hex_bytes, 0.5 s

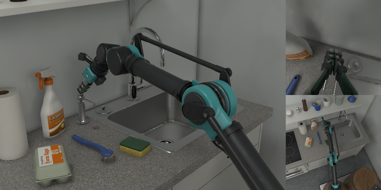R -260 511 1341, -53 72 44, 64 0 77, 0. Camera 1561, -1 37 93, 100 2 0

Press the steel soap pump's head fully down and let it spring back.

8B08067338047E1804FFF
